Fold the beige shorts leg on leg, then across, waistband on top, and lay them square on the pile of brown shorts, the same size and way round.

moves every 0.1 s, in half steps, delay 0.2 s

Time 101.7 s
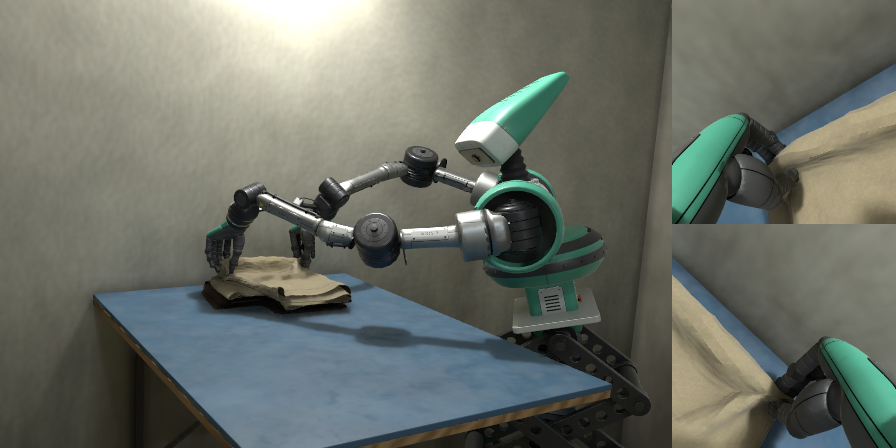C509 R484604726499600501436499577001t516533624i522550625m504550626r487547622l473549609e563541764 L440604698496600499562501421001t519458622i520440626m504444625r488449622l472448610e528573640

R498502508 L497500507501500502500
R497502507 L497502507
R499504506503498501500 L497504507
R499504506 L497502507503500501500
R498502508 L497502507
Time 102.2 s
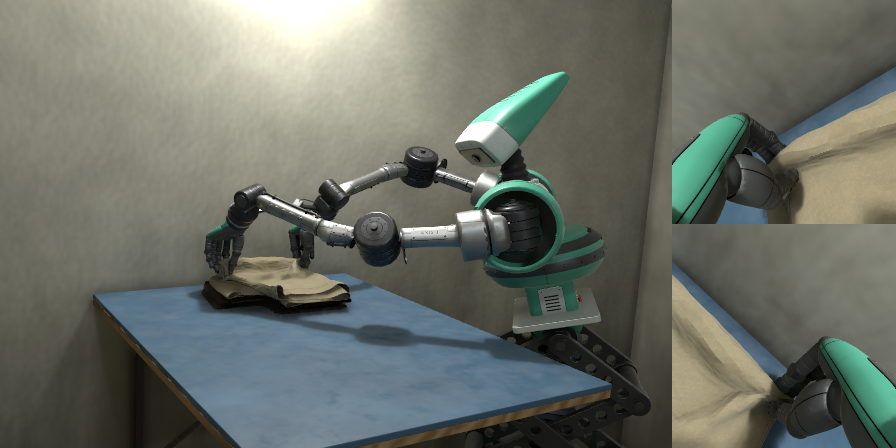C509 R484605728498600502436497576002t516533624i522550626m504550626r487547622l473549609e563541764 L440605699496600499561502421001t519458622i520440626m504444625r488449622l472448610e528572642

R498502508 L499504506
R499502506 L499502506
R499500503501500502500
hold
hold
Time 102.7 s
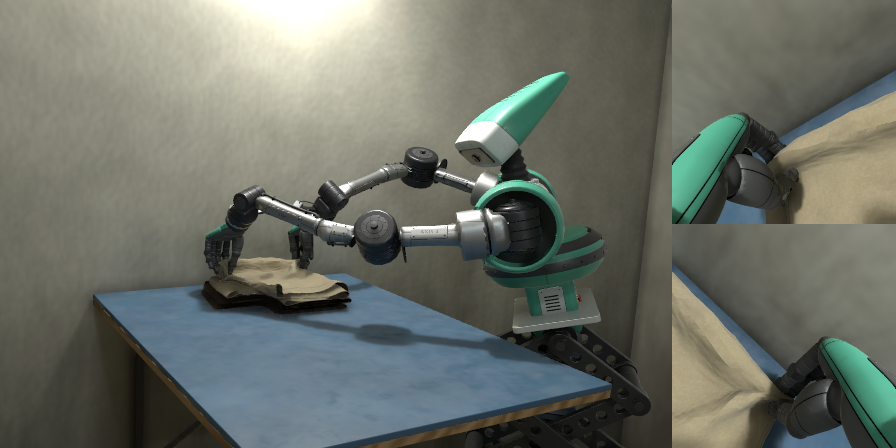C509 R483605729498600503435496576002t516533624i522550625m504550626r487547622l473549609e563541765 L439605701495600500561503421001t519458622i520440626m504444625r488449622l472448610e528571643

hold
R500500500
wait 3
Rt504534484i497480490m501489494r500502500l499502500 L500500500501500502500t500474487i500522491m500509495r500499500l500499500
Rt502519493i498495497m500501498r499511501l498509501 Lt498490496i500510496m500499498r499491501l499491501
R500500500501502502500t500496500i500516501m500516500r499522502l498522501 L500500500504498502500t496513502i499492499m500488500r500483501l499482501
Rt500484501i500523501m501525500r499527500l500527500 Lt494525503i497484499m501484500r500480500l500476500
R500500500504500502500t499479501i500525498m502521499r501520499l501517500 L501500502502500503500t495527502i499482499m501484500r501487499l501483499
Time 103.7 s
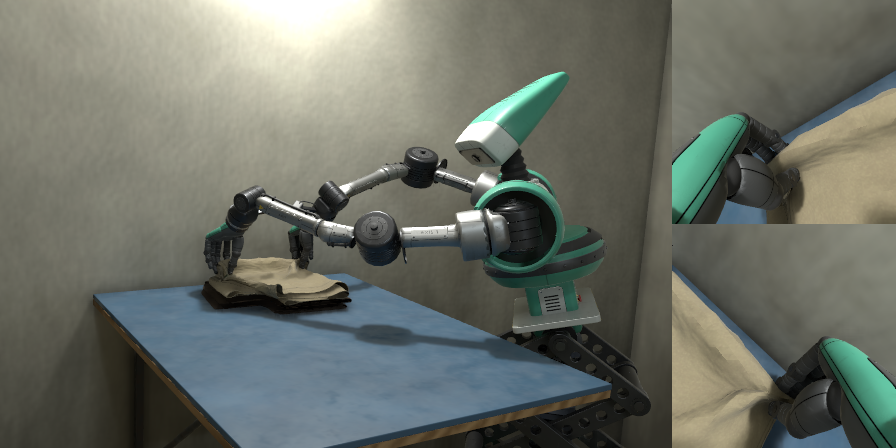C509 R483605729497600503436496576003t515534624i521552626m502552626r487552622l471554610e563541765 L439605700494600501561504421003t520458622i523440626m503441625r487444623l471443610e528573642

Rt499482500i500517498m501514499l501509499 L499498503502500503500t498519501m500488500r501491499l502491499
R501498502504500502500t500493500i500507499r501505499l501505499 L499500503504500502500t500506500i499496500m500494500r500493499l501495499
R499498503504500502500t500499500i500501500r500502500 L499498503505500504500m500498500
R499500503505500504500t500502500 L499500503505500504500i500502500
R499498503503500505500i500499500 L499498503505500504500t500499500
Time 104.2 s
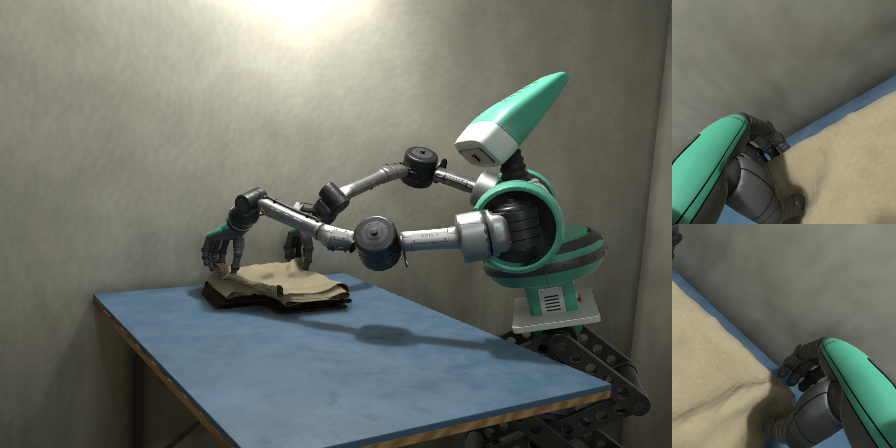C509 R483605730495600506436492577048t515515624i521578625m504576625r487577622l472578609e563541764 L439605701492600504562508422047t515485624i521422625m504423625r488424622l473422610e528575640

R499498503503500505500 L498498504505500504500
R499498503505500504500 L499498506505500504500
R499498503505500504500 L499498506505500504500
R498498504505500504500 L498498504505500504500
R498498504505500504500 L496498505505500504500
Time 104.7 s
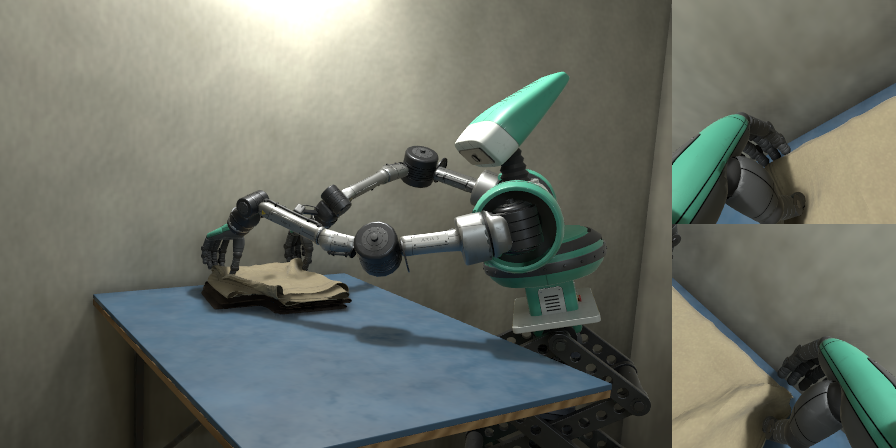C509 R482605730492599510436487576046t515516624i521577625m504577625r487577622l472579609e563540764 L438605703488599508561514422045t515484624i521423625m504423625r487422621l472420609e529578638

R499498503505500504500 L497498507504500502500
R499498503505500504500 L499498506504500502500
R499498503 L499496503504500502500
R499496503504500502500 L499496503504500502500
R498492504 L498494504
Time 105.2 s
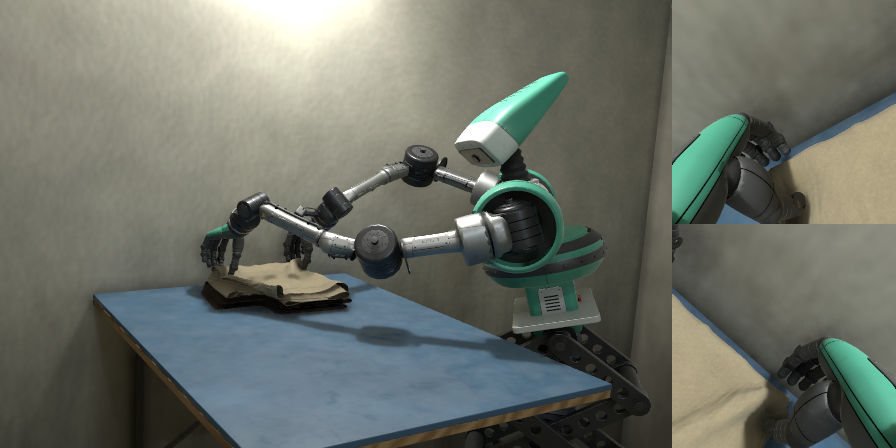C509 R482605732488598514437482575046t515516624i521577625m504577625r487577622l472579609e563540763 L437604704485598512561519423046t515484625i521423625m504423625r487422621l472420609e529579638

R498488501501500502500 L499490503501500502500
R499484503501500502500 L499486503
R501482502 L500484500
R502482499 L502482499
R502482496 L502482499
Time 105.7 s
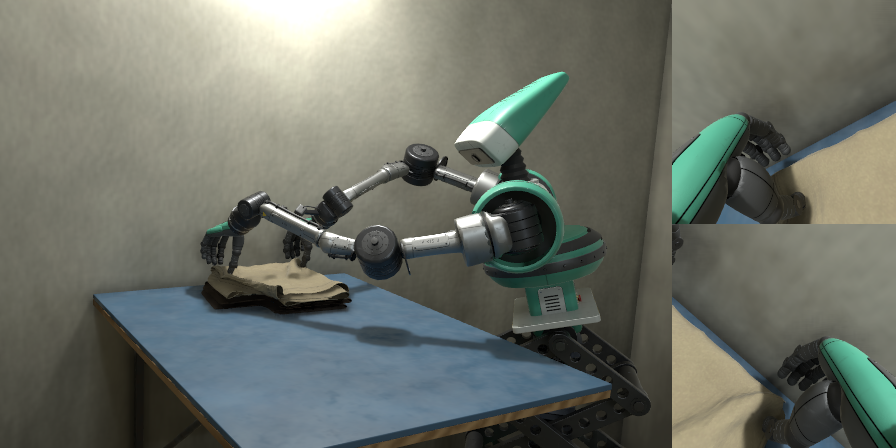C509 R481602732487598516437479575046t515516624i521577625m504577625r487577622l472579609e564539764 L437602705484598514561521423045t515483625i521423625m504423625r487422621l472420609e529578638

R502480496 L501480497
R504478495 L502478496
R506478494499500498500 L503476493
R506476494 L505474492
R505472492 L505472492499500498500
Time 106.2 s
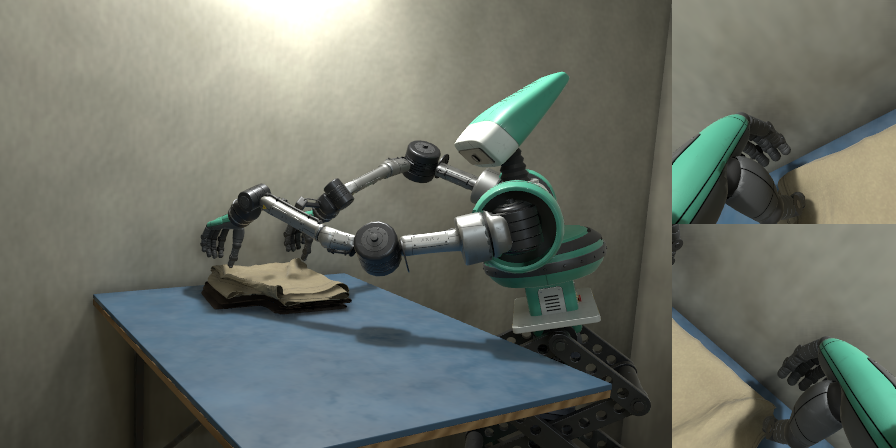C509 R482597731487598516437479575046t515517624i521577625m504577625r487577622l472579609e564536763 L437597704484598514561521423045t515483625i521423625m504423625r487422621l472420609e528576638

R508470490497500499500 L503472491
R508470490 L505470490499500498500
R508468490498500497500 L506468487497500499500
R509470487498500497500 L507468488496500498500
R506482491 L505480492
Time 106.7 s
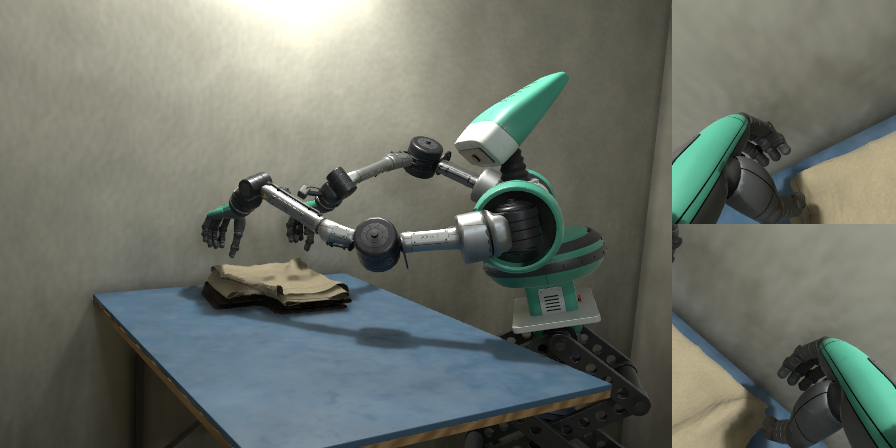C509 R483590729488598514437481575046t515517624i521577625m504577625r487577622l472579609e565533763 L438590701485598513561519423045t515483625i521423625m504423625r487422621l472420609e527573636

hold
R500498500
hold
R501496497t500497500i500503500m500503500r500503500l500503500 L502496499t500503500i500497500m500498500r500497500l500497500
R505490492497500499500t500491500i500508500m500509500r500509500l500509500 L506486491499502498500t500508500i500491500m500492500r500492500l500492500
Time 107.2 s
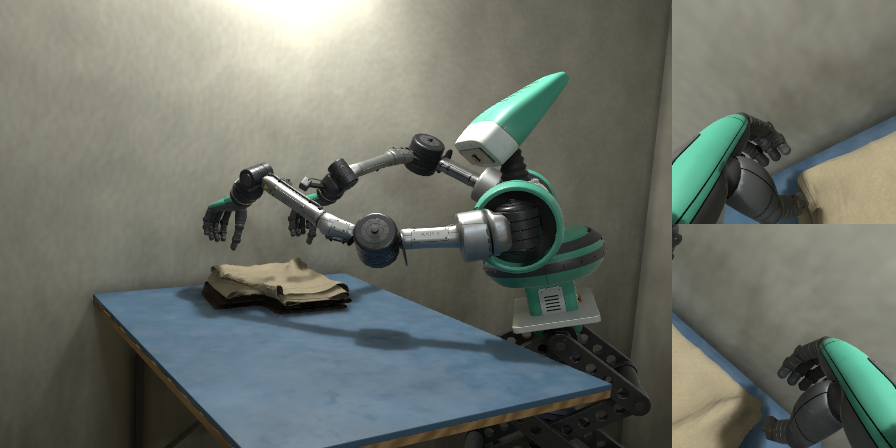C509 R484587728489598514437483576046t515517624i521577625m504577625r487577622l472579609e566532763 L439587700486598511561518423045t515483625i521423625m504423625r487422621l472420609e527572636

R509484487t500486500i500514500m500514500r500514500l500513499 L511476481496502498500t500514500i500486500m500487500r500486500l501490500
R512480485496500498500t500483500i500516500m500517500r500517500l500514497 L514472474496500498500t500517500i500483500m500483500r500484500l501489498
R514478484t500482500i500518500m500518500r500517500l500513495 L515474471t500518500i500483500m500482500r500484500l500488496
R512478482498500497500t500484499i500513500m500516500r500515500l500510495 L515476471498500497500t500516499i500485499m500483500r500487500l500489495e497494473
R511480481498500497500r500510499l500508496 L515476471l499491496
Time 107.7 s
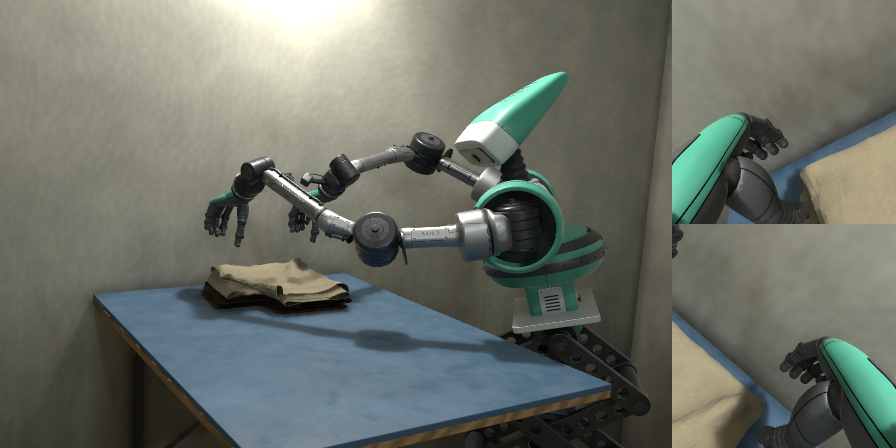C509 R486583725490599511437485576077t515501625i521593625m504593625r487594622l472594607e566530762 L441582696488599510561515422077t515499625i521407626m504407626r487407622l473408608e527571632

R511480484496500498500i500504499 L515474471496500498500t500505499i500496499r500493500l499493496
R512480482496500498500 L515476469496502498500
R514480481 L517478468498502497500
R514482481498500497500 L519480466498500497500l500499500
R515484479 L517480463496500498500l500501501
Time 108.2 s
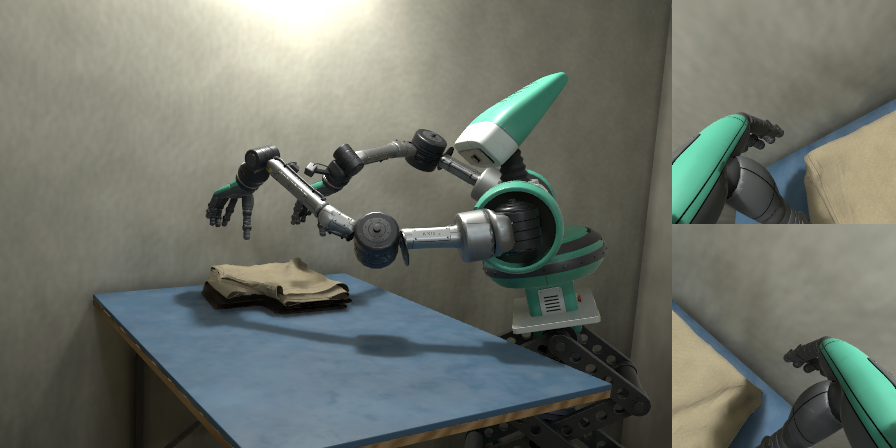C509 R489578720492599509436488576096t515488623i521605624m504606625r487606621l472604603e567528760 L445576688490599507561512421096t515512623i521394624m504394626r487393622l472396602e527570626

R515484479497500499500 L517482463496500498500l501500500
R516482477497500499500 L517482463498500497500
R516482477498500497500 L518484462498500497500l500499500
R516482477 L520484461
R516484477497500499500 L519484459499500498500
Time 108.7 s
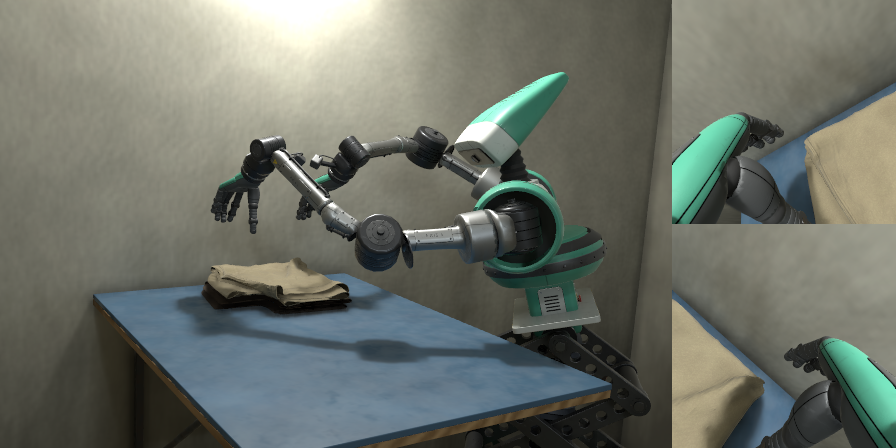C509 R493574714494600507436491576096t515488623i521606624m504606625r487607621l472604602e567526758 L450571678492600505561509421096t515512623i521394624m504394626r487393622l473396603e527570619

R516484477497500499500 L519484459498500497500
R517484475498500497500 L518482458496500498500
R517484475 L519484456
R517484475499500498500 L520484454499500498500
R519484474497500499500 L519486452498500497500
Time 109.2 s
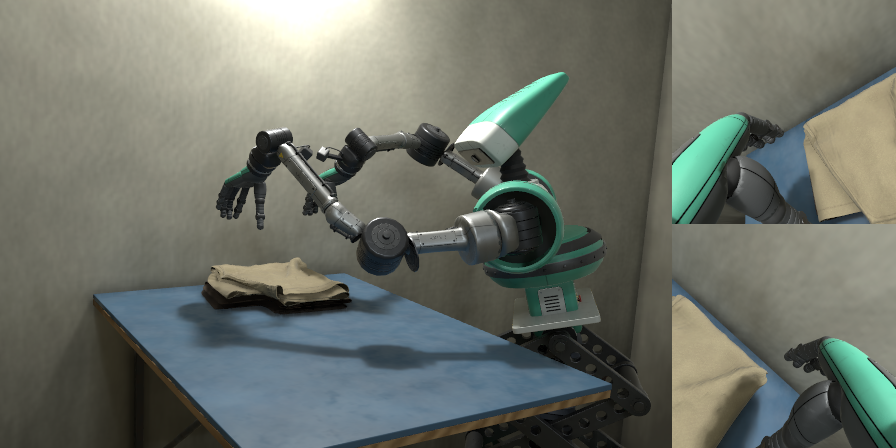C509 R498569708496600505436494577096t515488623i521606624m504606625r487607621l472604602e567524755 L455567667493600503561506421096t515512623i521394624m504394626r487393622l472396602e529571611

R520486473 L520486454
R520486475499500498500 L520486454
R520486475498500497500e506484484 L520486449497500499500
R520484473e511476481 L520486449496500498500
R521484470497500499500e512474478 L521486448
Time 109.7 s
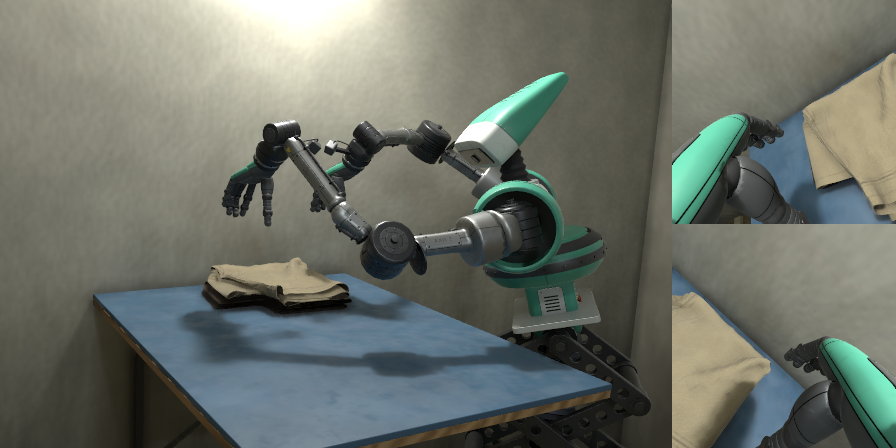C509 R503566701497600503436495577096t515488623i521606624m504606625r487607621l472604602e568522751 L460563654494600501561505421096t515512623i521394624m504394626r487393622l472396602e531571603

R521486470e510480479 L520488446499500498500
R521488470499500498500 L522490445499500498500
R522486471499500498500 L522490445498500497500
R524486470 L521488444
R525486469499498498500 L522490443
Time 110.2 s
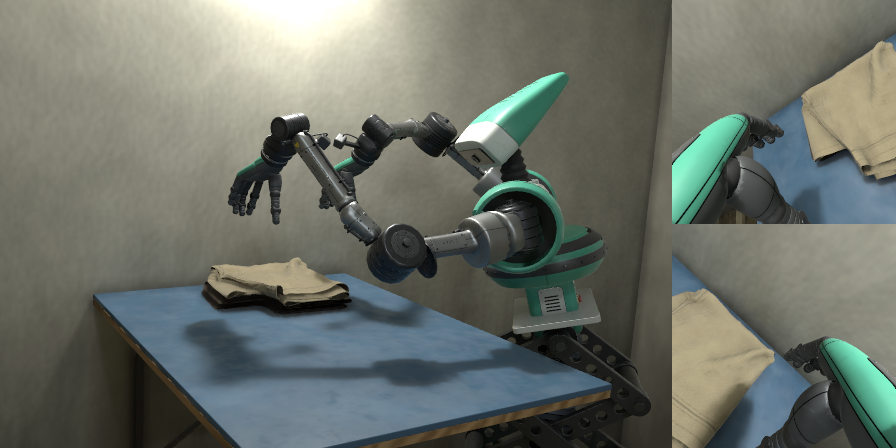C509 R508562693498600502436498577096t515488623i521606624m504606625r487607621l472604602e570517746 L466561640495600500561502421096t515512623i521394624m504394626r487393622l472396602e535571595

R524488468e508486478 L524492442499500498500e523494461
R523490466499500498500e510484475 L523492440e530484454
R523488466 L522492438499500498500e530484454
R526488467497500499500 L524494437e527488461
R524490470 L521496441499500498500
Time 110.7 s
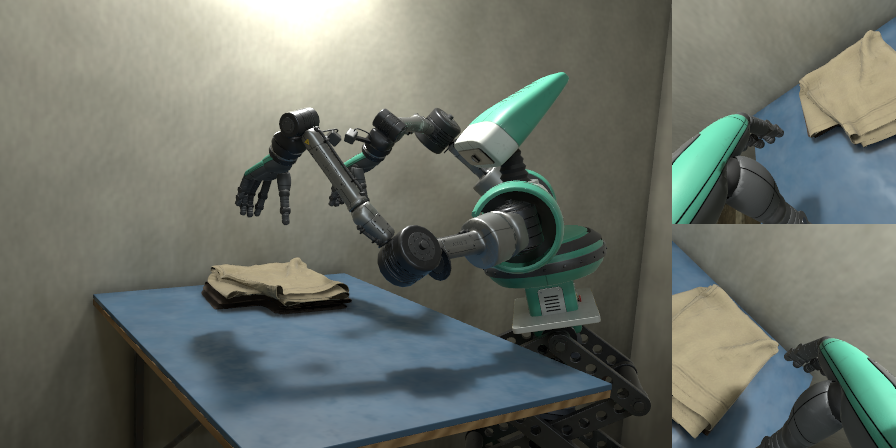C509 R515559684499600501436499577096t515488623i521606624m504606625r487607621l472604602e571514740 L471558624497600499561501421096t515512623i521394624m504394626r487393622l472396602e542569584

R514492481 L515494464
L506498487
R500500500
hold
hold
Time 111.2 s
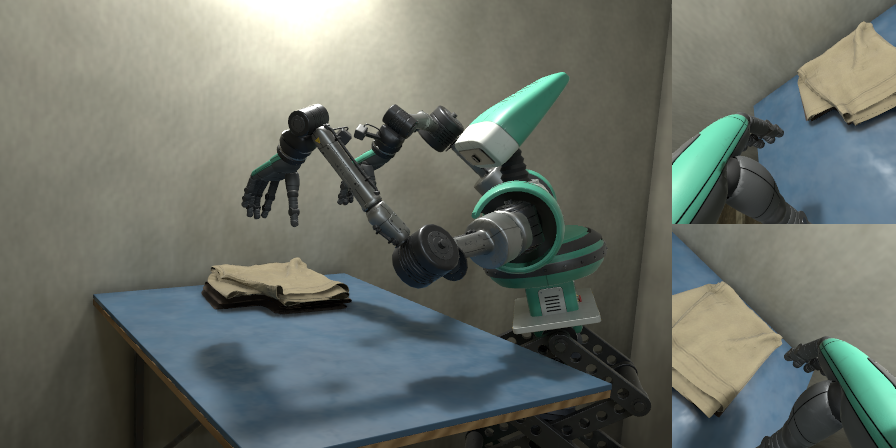C509 R519557679499600500436500577096t515488623i521606624m504606625r487607621l472604602e572513737 L475557614497600498561500421096t515512623i521394624m504394626r487393622l472396602e545568580

hold
hold
L501500502
hold
hold
